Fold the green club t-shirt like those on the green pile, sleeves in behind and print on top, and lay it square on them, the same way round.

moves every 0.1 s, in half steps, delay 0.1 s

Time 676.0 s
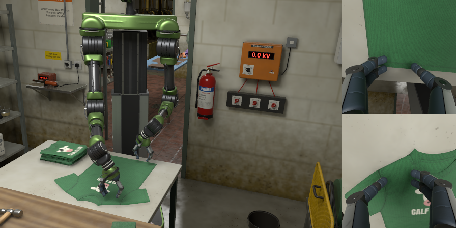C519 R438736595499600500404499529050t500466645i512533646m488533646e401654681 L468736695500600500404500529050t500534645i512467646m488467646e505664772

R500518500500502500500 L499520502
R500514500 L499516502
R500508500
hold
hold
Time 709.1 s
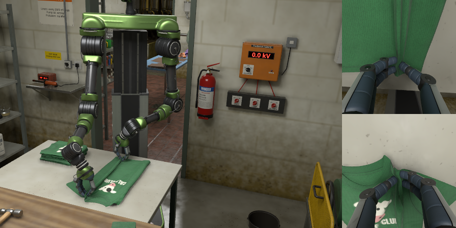C519 R404741604500600500404500529005t500489646i512509647m488511646e389660692 L434742704499600500404499529002t500507646i512488647m488488647e511666758

Rt500500499i500493499m500495500 L503506503t500500499i500506499m500507499
Rt500500499i500498499m500495500 Li500507499m500502499
Rm500494500 L501506504i500507499
Rt500501500m500494500 Li500507499
R501504504t500501500m500499500 Lt500490496i500508497m500509497
Rt500510496i500491496m500492496 Lt500481490i500514492m500516493
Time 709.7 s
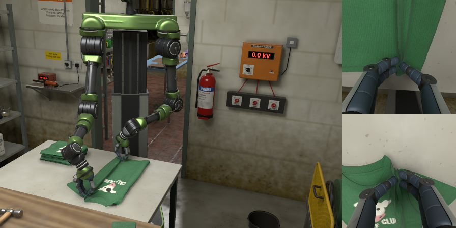C519 R404741604500600500404500529002t500488646i512507647m488506647e389660692 L434741704500600500404500529001t500509646i512493648m488490647e511666758

Rt500519490i500484492m500485492 Lt500474485i500520489m500521490
Rt500525485i500479489m500480489
Lt500476486
Rt500524487
R499504504
L501506504
hold
R501506502
hold
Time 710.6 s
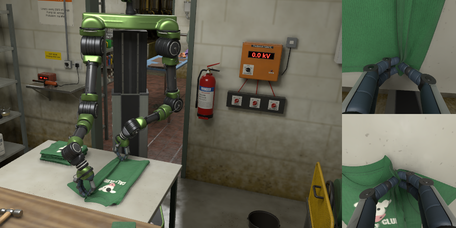C519 R404742604500600500404500529000t500490644i512505646m488505646e389660692 L434742704499600500404499529000t500507645i512493646m488493646e511666758

hold
hold
R499504504
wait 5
R501506504
hold
hold
hold
R499504504
hold
hold
hold
R501506504
hold
hold
hold
R502502501 L505504503
R504498501 L509500502
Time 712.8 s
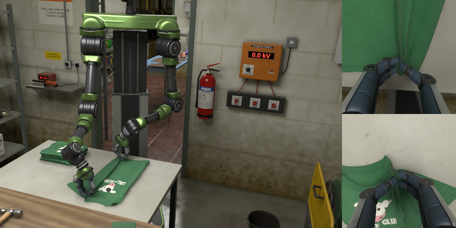C519 R404742604500600500404500529000t500490644i512505646m488505646e389660692 L434742704499600500404500529000t500507645i512493646m488493646e511666758

R508492498 L513494501i500519490
R512488497 L515490500
R513482496 L515486500499500498500
R515480496 L515484500
R515480496 L516480500
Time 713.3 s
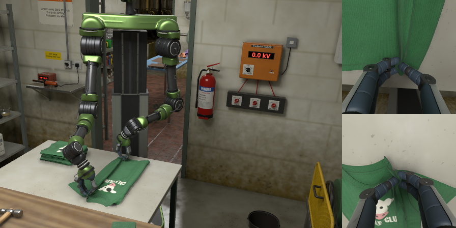C519 R406740603500600501404500529000t500490644i512505646m488505646e389660692 L437740704500600500404500529000t500506645i512493646m488493646e512666760

R517478495 L518480499
R517478495498500499500 L521478500499500498500
R519476495 L520478499497500497500
R521476494499500496500 L522476498
R523474494499500496500 L524476496497500497500
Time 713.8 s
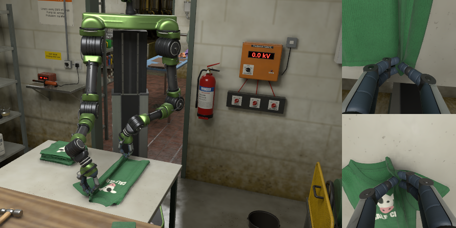C519 R410735602501600500404501529000t500490644i512505646m488505646e390660692 L441735703501600499404501529000t500506645i512493646m488493646e513665762

R525474493499500496500 L526476495497500497500
R525472493499500496500 L526474495497500497500
R525472493499500496500 L526472495495500497500
R525472493498502494500 L526472495495500495500
R528472494 L528474494
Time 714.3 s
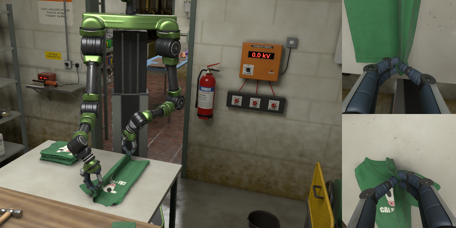C519 R416729600504600499404504529000t500490644i512505646m488505646e392660691 L446730701503600496404504529000t500506645i512493646m488493646e514664766

R529472494498500494500 L529472492496500495500
R529470494 L529472492496500495500
R529470492496500495500 L529470492
R529470494 L529470494495500495500
R529470494498500494500 L529470494
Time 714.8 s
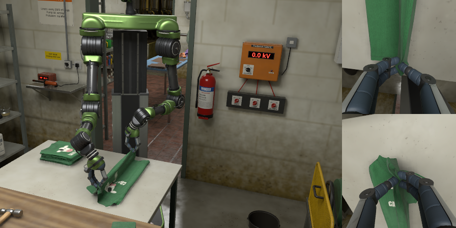C519 R422723598507600498405508529000t500490644i512505646m488505646e393659690 L453723699506600494405508529000t500506645i512493646m488493646e514663769

R529468494498500494500 L529470494495500495500
R527468493498500494500 L527470493495498495500t500477486
R527470493498500494500 L527470493494498493500
R527468493498500492500 L527470493494500493500
R529468492498500492500 L529470494496500493500
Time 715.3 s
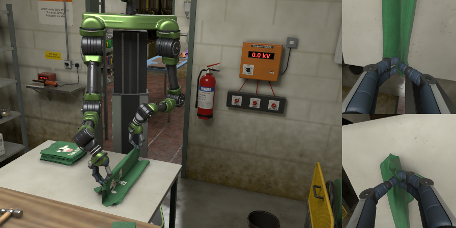C519 R428717597511599497405512529000t500490644i512505646m488505646e394659689 L459717697510599490405512528000t500506645i512493646m488493646e514663772

R529470494498500492500 L528470494496500495500
R528470494498500494500 L528470494495500495500
R526472495498500494500 L528472494494500493500
R525470493496500495500 L526472495494498493500
R525472493496500495500 L524472496496498493500
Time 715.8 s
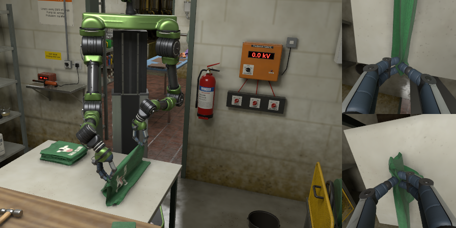C519 R435710595516599495406517529000t500490644i512505646m488505646e396658688 L466710695514598486405517527000t500506645i512493646m488493646e514662775

R523472494498500494500 L524472496496498495500
R522472496498500494500 L522474496495500495500
R519472495498500494500 L522474496495500495500
R520474497498500492500 L520476497495500495500
R517474495498500492500 L518476497496500493500
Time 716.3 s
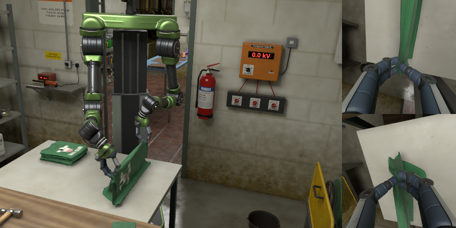C519 R440704593520598494407521529000t500490644i512505646m488505646e397658687 L471705694518597483406522526000t500506645i512493646m488493646e513661776

R516476498498500492500 L516476498496500493500
R513478496498500494500 L514478498496498493500
R514480498498500494500 L514480498496498495500
R512480499498500494500 L512482499496498495500
R510482499498500494500 L510482499497500497500
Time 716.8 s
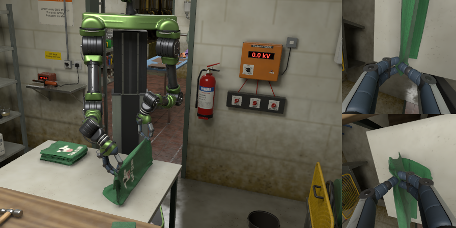C519 R443700592525596493408526528000t500490644i512504646m488505646e397657686 L474700692522595480407527524000t500506645i512493646m488493646e512661777

R508484498 L508484500497500497500
R508486498497500497500 L508486500497500497500
hold
L502496501
hold
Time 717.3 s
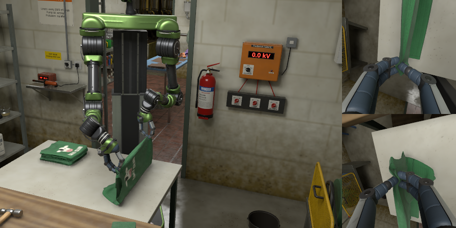C519 R445697591528596491409529528000t500490644i512504646m488505646e398657686 L476697692524595478407529523000t500506645i512493646m488493646e512661777

hold
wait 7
R502502501 L502502501
R506506500499500498500 L504506501499500498500
R508510500 L508510500
R508510498499500496500 L508512500497500497500
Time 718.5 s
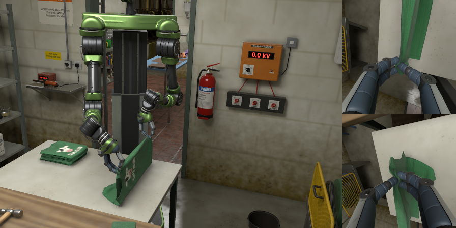C519 R446698591528596491409529528000t500490644i512504646m488505646e398657686 L477697692525594478407530524000t500506645i512493646m488493646e512661777

R508512498 L508514500
R506512500499500496500 L506514500497500497500
R506512500499500496500 L504514501499500496500
R504512501498500494500 L502514501499500496500
R502512499 L500512500499500496500
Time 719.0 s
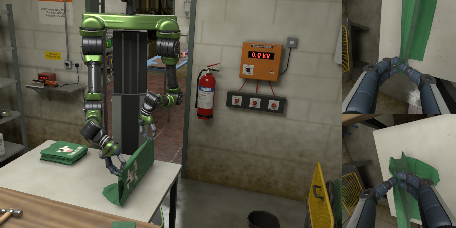C519 R448700591531595491409532528000t500490644i512504646m488505646e398657686 L478701691527594477408532523000t500506645i512493646m488493646e512661778

R498512501499500496500 L500512500499500496500
R496510501499500496500 L497510503499500496500
R491510505499500496500 L491510505499498496500
R485508506499500496500 L484508509501498496500
R480506510499500496500 L477506508501500496500
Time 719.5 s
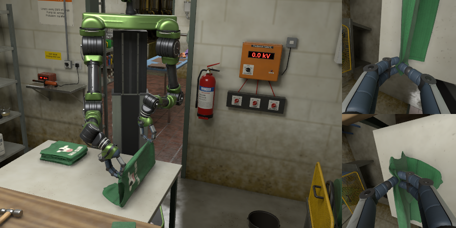C519 R447703590534594490410535527000t500490644i512504646m488505646e397657686 L478703691530593477409535523000t500506644i512493646m488493646e513661777

R475506509499502496500 L475506509501500496500
R472506510497502497500 L472506510501500496500
R470506510497500497500 L470508512501500496500
R470506510499500496500 L470508512501500496500
R472508510499500496500 L472510510
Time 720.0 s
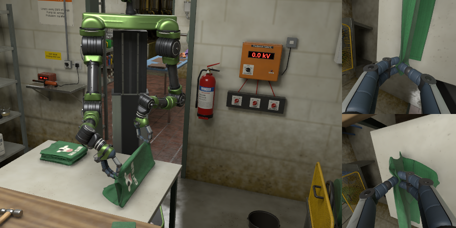C519 R442705592536593489411538527000t500490644i512504646m488505646e395659689 L473705693533592477410538523000t500506644i512493646m488493646e516662773

R474510509 L474510509501500498500
R474510509499500498500 L474510509503500497500
R474510509 L474510511
R474510509499500498500 L474510509
R472510510 L474512509502500499500
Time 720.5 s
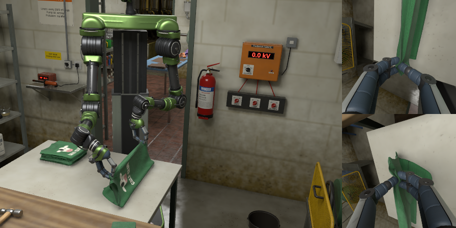C519 R436707594538592489412540527000t500490644i512504646m488505646e393660691 L467707695536591479411540523000t500506644i512493646m488493646e517663768

R474512511 L474512509503500497500
R476512511499500498500 L474514509
R477516508 L475516509503500497500
R477518508499500498500 L480518510
R479520508 L482520509503498497500
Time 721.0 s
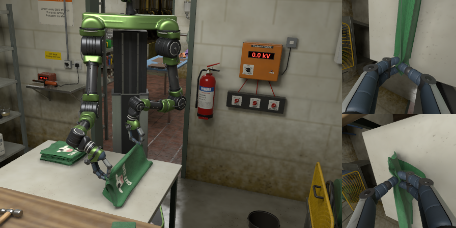C519 R431710596539591488413541527000t500490644i512504646m488505646e391661693 L461711696537591480412541524000t500506644i512493646m488493646e516664763

R479522508499500498500 L481522507
R481522507 L481524507503500497500
R481526507499500496500 L481526507
R483526507 L484528509503500497500
R483526507 L483528507
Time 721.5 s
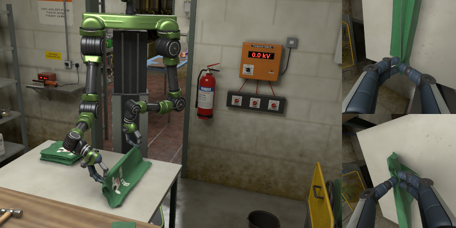C519 R426716597541591488413542527000t500490644i512504646m488505646e389661694 L457716698539590483413543524000t500506644i512493646m488493646e515665760

R483524507 L483526507501500498500
R483526507 L483526507503500497500
R485526506 L484526509
R485526506 L483526507504500499500
R483524507 L483526507504500499500
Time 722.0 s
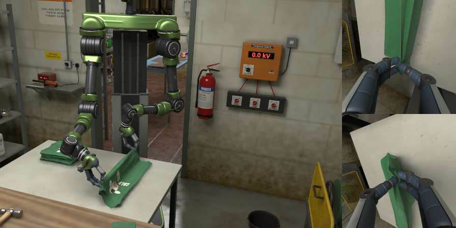C519 R423722598541590488414543527000t500490644i512504646m488505646e388661694 L453722699541590485414544525000t500506644i512493646m488493646e513666757

R483522507 L483524507504500499500
R483522507 L484522509
R481520507 L482520509502500501500
R480518510 L481518507
R479516508 L479518508
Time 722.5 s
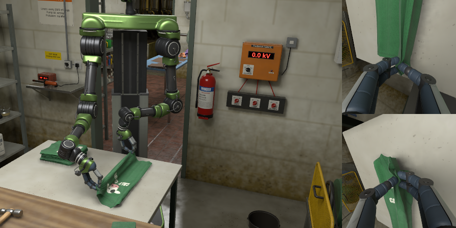C519 R419727599541590488414543527000t500490644i512504646m488505646e387661694 L449727700542590487414544526000t500506644i512493646m488493646e510666754

R480518510 L479518508
R479516508 L480518510
R477516508 L479516508
R477514508 L480514510
R479512508 L479512508
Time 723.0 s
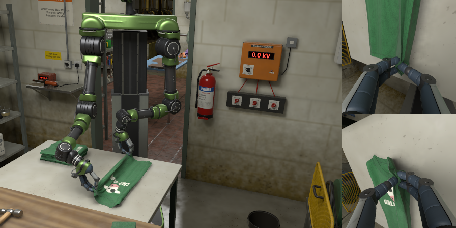C519 R414731601541590488414543527000t500490644i512504646m488505646e385661694 L445731701542590487414544526000t500506644i512493646m488493646e508667752

R481512507 L480514510
R481512507 L479512508
R481512507 L481512507
R481510507 L481512507
R484510509 L484512509
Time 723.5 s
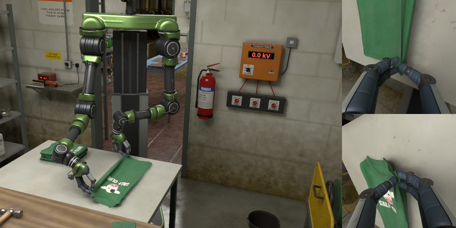C519 R409734602541590488414543527000t500490644i512504646m488505646e384661693 L440734703542590487414544526000t500506644i512493646m488493646e505667750

R483508507 L484510509
R483508507 L483508507
R485508506 L485508506
R485508506 L486508508
R487506506 L488508508
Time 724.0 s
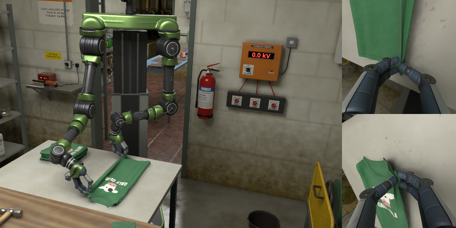C519 R405737603541590488414543527000t500490644i512504646m488505646e383660693 L436737704542590487414544526000t500506644i512493646m488493646e503667748

R487504506 L488506508
R489504505 L489506505
R489504505 L489504505
R491504505 L491504505
R493502504 L493504506
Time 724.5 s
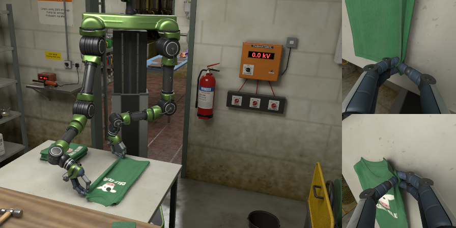C519 R403739604541590488414543527000t500490644i512504646m488505646e382660693 L433738705542590487414544526000t500506644i512493646m488493646e501668747

R495500504
hold
L501500502
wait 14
Rt500522488i500483491m500483491 Lt500479488i500518491m500517492
Rt500509494i500496496m500496496 Lt500493494i500505496m500504496
Rt500488500i500517500m500516500 Lt500515500i500485500m500485500
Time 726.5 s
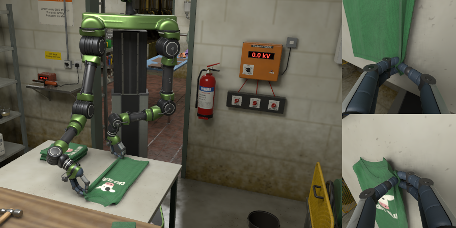C519 R401739605541590488414543527000t500490644i512504646m488505646e381660693 L432739705542590487414543526000t500506644i512493646m488493646e500668747

Rt500477501i500523501m500523501 Lt500524501i500476500m500479500
Rt500474502i500525501m500525501 Lt500529502i500475501m500474501
Rt500483501i500518500m500518500 Lt500518501m500483501
Rt500494500i500509500 Lt500508500
Rm500504500 L501500502t500505501i500498500
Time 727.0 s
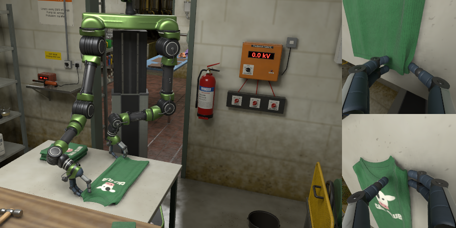C519 R401739605541590488414543527046t500466645i512529646m488529646e381660693 L432739705542590487414543526044t500530645i512469647m488469646e500668747

Ri500503500 Lt500505501
Ri500503501m500502501
R501500504499500498500 Lt500506501
Ri500503501 L501500502
R501500504m500502501 Lt500507501
R501498504m500503501 L501500502
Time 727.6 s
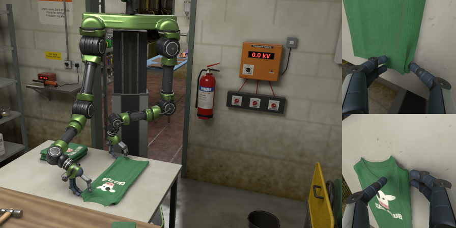C519 R401739605542590488414544526050t500465645i512532646m488532647e381660693 L432739705541590487414543526049t500532645i512467647m488467647e500668747

Ri500504500 L501500502
R501496504498500501500 L501498502t500507501
Ri500503500 L501498502
R501494502 L501496502
R501492502501500502500i500499500 L501494502501500502500
R501486502502500506500i500498500m500501499 L499488502501500504500t500503500
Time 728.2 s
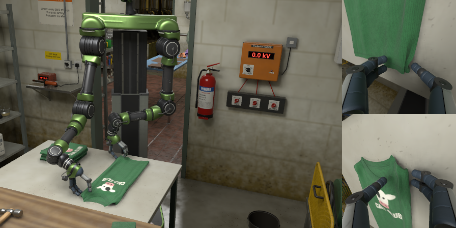C519 R401738605542590487414544526052t500465645i512535647m488534647e381660694 L432738705541590487414543526052t500536646i512467647m488467647e500668747

R501482502502500508500m500499499 L499484502502500506500t500500499
R501478502502500508500 L499480502502500508500t500496499
R501476502503500510500m500499500 L501478504503500510500t500496500
R502474501503500512500 L502476501503500512500
R504472501504500513500 L504472501504500515500t500498500
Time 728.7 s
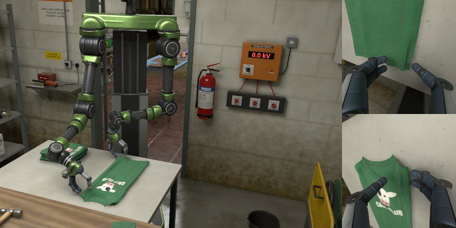C519 R401735605537592488412539527052t500465645i512534647m488534646e382661696 L431735705537592489412539527052t500536645i512467647m488467647e502668748

R504470501504500515500 L506472500504500515500
R506470500504500515500 L506470500504500515500
R506468500504500515500 L506470500504500515500
R506468500504500515500 L506470500504500513500
R506468500504500513500 L506470500504500513500
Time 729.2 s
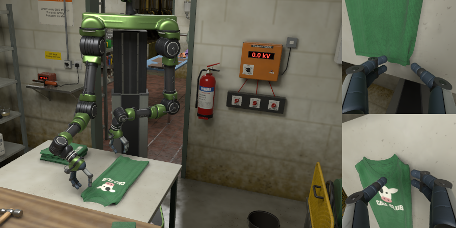C519 R401729605527596492408528528051t500465645i512533647m488533647e385662698 L432729705526596492408528528050t500534645i512467647m488467647e507667751

R506470500503500512500 L506472500503500512500
R506472500503500510500 L506474500503500512500
R506474500503500510500 L506476500503500510500
R506478500503500510500 L506478500502500508500
R504482501 L504482501502500506500
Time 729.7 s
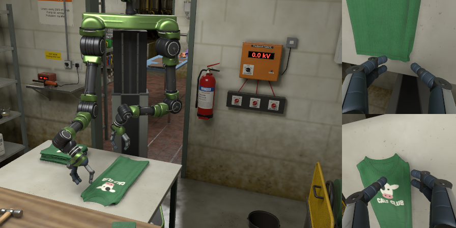C519 R402723604518598494406519529051t500465645i512533647m488533647e386663698 L433723705517598495406518529050t500534645i512467647m488467647e510667754

R502488501501500504500
hold
hold
hold
R502496508491490507500t500496500i500505500m500505500 L502498499t500505500i500495500m500495500
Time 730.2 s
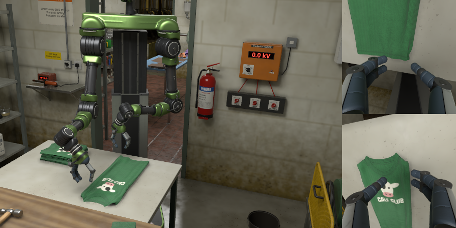C519 R403721604515599495406515529051t500465645i512533647m488533647e387662698 L433721705515599495405515529050t500534645i512467647m488467647e510666755

R506494513484482511500 L503498497500498500500
R507492519478476517500i500504500 L505496495501496502500m500496500
R505492519478476517500 L506496492501494502500
R505490519476474519500 L506496492500494500500
R505492519478474519500 L506496490498494501500
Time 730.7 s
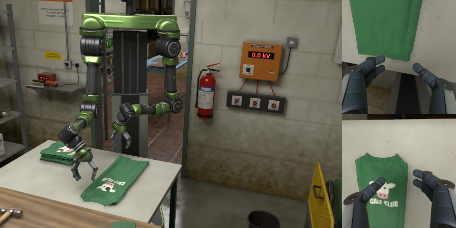C519 R403719607507598484401509514059t500462645i512538647m488538647e388664704 L434720703514599496405515526059t500539645i512463647m488462647e510666755

R505492519476472519500 L505496488498492501500
R505492517478472519500 L507496488498492501500
R505492519476472519500 L507496488500492500500
R505492519478472519500 L507496488500492500500
R503492520478470519500 L507494488500492500500
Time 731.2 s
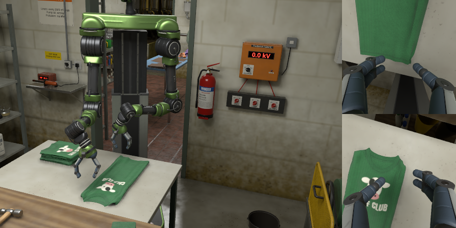C519 R404718610498594467400495492059t500461645i512538647m488538647e389666712 L435719700514599496403515521060t500539645i512462647m488462647e510666755

R503492520478470519500 L508494485500490500500
R505492519478470519500 L508494485498490501500
R505492519478470519500 L508496483498490501500
R503494520479468520500 L508494483498490501500
R503494520479466520500 L510494483501490502500
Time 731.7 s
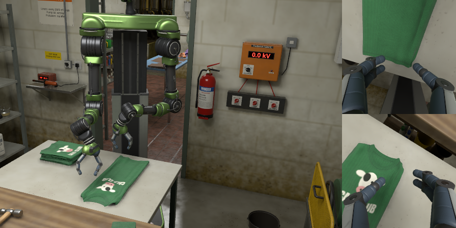C519 R405716613494587451407478472059t500461645i512538647m488538647e390667721 L437718697514599497402514514060t500539645i512462647m488462647e509667756

R503494520479466520500 L510494483501490502500
R503494520478466519500 L509494481500488500500
R503494520478466519500 L509494481498488501500
R503494520479466520500 L509494481498488501500
R503494520481466520500 L509494481498488501500
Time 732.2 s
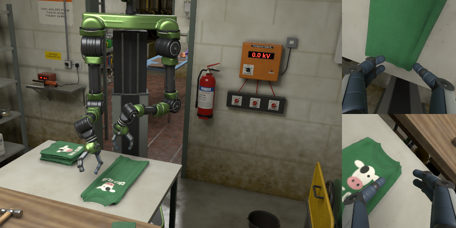C519 R406715617497577436421459454059t500461645i512538647m488538647e390668730 L439717692513599498401513505060t500539645i512462647m488462647e508667755

R503494520481466520500 L509494479500488500500
R503494520481464520500 L509494479501488502500
R503496520481464520500 L511494478501488502500
R503496520481464522500 L511494478499488502500
R503496520481464522500 L511494478498486501500
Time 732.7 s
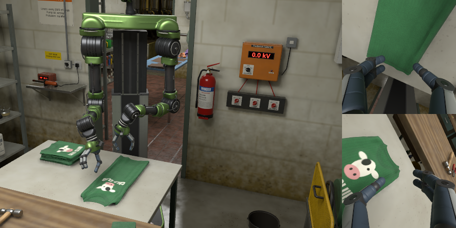C519 R407714621505566425443440443059t500461645i512538647m488538647e389667738 L441716687512599500401512496060t500539645i512462647m488462647e506667755

R501494520483462521500 L511494478498486501500
R501496520483462521500 L513496478498486501500
R501496520483462521500 L513496478499486502500
R503498520483462521500 L512496476499486502500
R503496518485462521500 L510496476501486502500
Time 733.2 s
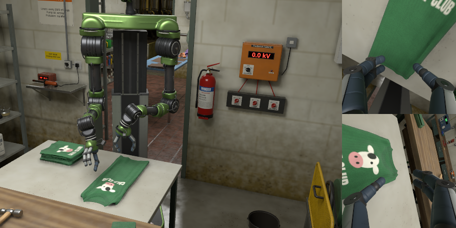C519 R407713625517558420472425440059t500461645i512538647m488538647e389666744 L443715682511599500402511485060t500539645i512462647m488462647e505667754

R501496518485460521500 L510496476500486500500
R501496518485460521500 L512496476498486501500
R503496518486460523500 L512496476498486501500
R503498518486462523500 L512498476499486502500
R503498518487462522500 L512498476499486502500
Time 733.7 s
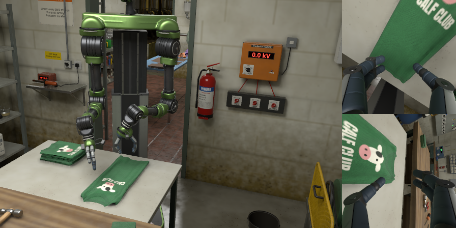C519 R408712628533553421503416445059t500461645i512538647m488538647e389665748 L446714676510599501404510475060t500539645i512462647m488462647e503667753

R501498518487460522500 L512498476499486502500
R503498518487460522500 L512498476498486501500
R503498518487460522500 L512498476498486501500
R503498518488460524500 L510498476499486502500
R503498518488460524500 L510498476499486502500
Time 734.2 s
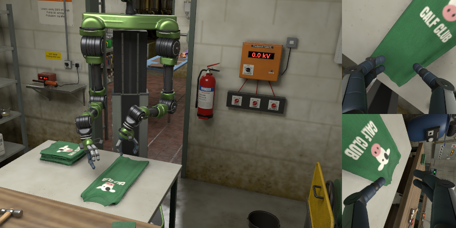C519 R409712632547552429532415459059t500461645i512538647m488538647e390665751 L448714671509600501407509464060t500539645i512462647m488462647e502667751

R503500518490460524500 L512500476501486502500
R502500516490462524500 L513500478500488500500
R502500516490462524500 L512500476498488501500
R502500516490460524500 L510500476499488502500
R503500518492460525500 L510502476499486502500
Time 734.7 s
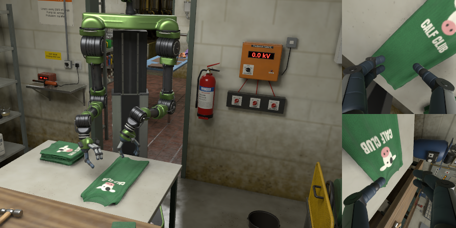C519 R410712636557556440557420479059t500461645i512538647m488538647e390665752 L451714665507600502411507455060t500539645i512462647m488462647e500668749

R503500518492460525500 L513502478499486502500
R505500517492462525500 L513502478498486501500
R504500515492462525500 L511502478499488502500
R504500515494462524500 L511502478499488502500
R504500515494462524500 L511502478499488502500
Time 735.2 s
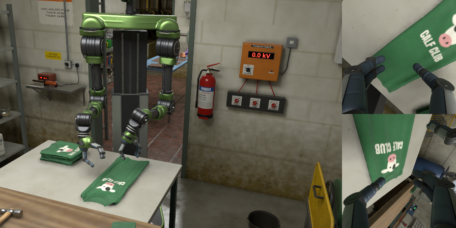C519 R411713639561565455574432503059t500461645i512538647m488538647e390665752 L453715660505600502416505446060t500539645i512462647m488462647e499668747

R505502517494462524500 L511500480498488501500
R505502517495462526500 L509502481498488501500
R505502517495462526500 L509502481499488502500
R506500515495462526500 L509502481499488502500
R504502515495464526500 L510502483499488502500
